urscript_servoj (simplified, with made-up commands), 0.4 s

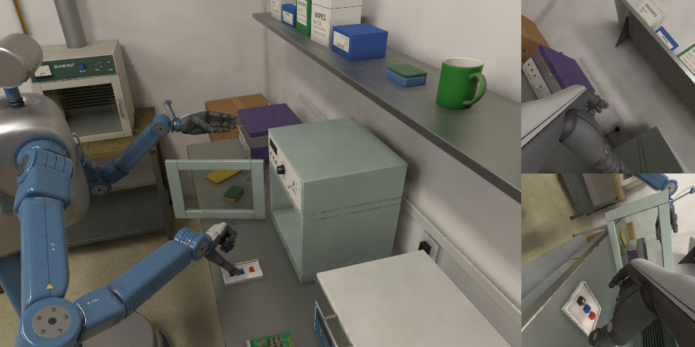R joints -41 69 17 129 -113 30 122, 537 -423 83, 58 -17 -80, 29 96 1, 74, tips 21 2 177, 21 131 178, 9 62 105, -14 58 94, -30 56 84. L joints 17 17 -13 122 22 -47 96, 777 86 353, 49 -87 -6, -87 -49 8, 136, tips 21 15 175, 30 -148 177, 6 -149 178, -18 -150 173, -40 -147 146. Torso joints 478. Camera 132 -1372 1051, 42 74 -52, 86 -51 -4
right: servoj([-0.7202, 1.2052, 0.3054, 2.2535, -1.9689, 0.5278, 2.1209])
right: rq_move(117)
right: set_thumb([0.021, 0.002, 0.177])
right: set_index([0.021, 0.131, 0.178])
right: set_middle([0.009, 0.062, 0.105])
right: set_ring([-0.014, 0.058, 0.094])
right: set_little([-0.030, 0.056, 0.084])
left: servoj([0.2891, 0.2951, -0.2337, 2.1290, 0.3781, -0.8229, 1.6682])
left: rq_move(0)
left: set_thumb([0.021, 0.015, 0.175])
left: set_index([0.030, -0.148, 0.177])
left: set_middle([0.006, -0.149, 0.178])
left: set_ring([-0.018, -0.150, 0.173])
left: set_little([-0.040, -0.147, 0.146])
set_torso([0.478])

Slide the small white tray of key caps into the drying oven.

right: servoj([-0.6573, 1.1446, 0.1703, 2.2048, -2.1178, 0.4218, 2.0871])
right: rq_move(116)
right: set_thumb([0.021, 0.001, 0.177])
right: set_little([-0.030, 0.055, 0.084])
left: servoj([0.2881, 0.2948, -0.2338, 2.1287, 0.3774, -0.8219, 1.6679])
